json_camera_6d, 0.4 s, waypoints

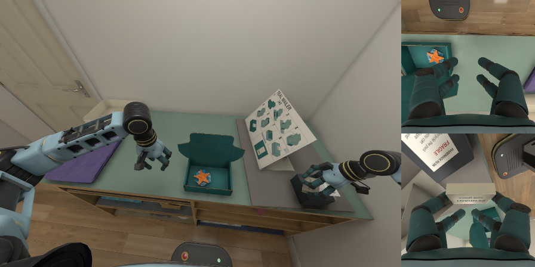R 429 192 532, -25 52 82, -57 60 -56, 64, tips 18 -36 131, 19 44 131, -19 14 127, -19 -13 127. L -164 113 508, 0 69 73, -100 -7 6, 34, tips 19 25 131, 19 -25 131, -19 -25 131, -19 25 131. Base. Camera 694, 0 -69 -73
{"right": {"position": [0.429, 0.192, 0.532], "rotation": [0.782, 0.604, -0.150, -0.572, 0.603, -0.556], "gripper": 0.064, "thumb": [0.018, -0.036, 0.131], "index": [0.019, 0.044, 0.131], "middle": [-0.019, 0.014, 0.127], "ring": [-0.019, -0.013, 0.127]}, "left": {"position": [-0.164, 0.113, 0.508], "rotation": [-0.093, 0.723, -0.684, -0.996, -0.070, 0.061], "gripper": 0.034, "thumb": [0.019, 0.025, 0.131], "index": [0.019, -0.025, 0.131], "middle": [-0.019, -0.025, 0.131], "ring": [-0.019, 0.025, 0.131]}, "base": [0.000, 0.000, 0.000]}

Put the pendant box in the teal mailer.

{"right": {"position": [0.257, 0.187, 0.570], "rotation": [0.911, 0.411, 0.036, -0.288, 0.696, -0.657], "gripper": 0.049, "thumb": [0.018, -0.022, 0.129], "index": [0.019, 0.020, 0.129], "middle": [-0.019, 0.014, 0.127], "ring": [-0.019, -0.013, 0.127]}, "left": {"position": [-0.164, 0.113, 0.508], "rotation": [-0.093, 0.724, -0.684, -0.996, -0.070, 0.061], "gripper": 0.034, "thumb": [0.019, 0.025, 0.131], "index": [0.019, -0.025, 0.131], "middle": [-0.019, -0.025, 0.131], "ring": [-0.019, 0.025, 0.131]}, "base": [0.000, 0.000, 0.000]}
